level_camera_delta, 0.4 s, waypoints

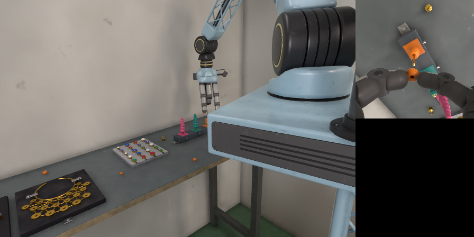R 126 306 1143, -1 100 0, 5 0 -100, 11, tips 0 -21 158, 30 95 177, 0 13 160, -30 98 175. Base. Camera 457, -2 31 95, 100 7 0

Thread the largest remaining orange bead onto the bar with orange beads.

R499515498500500500489t500503498i500500500m500495497r500500500 B500500500
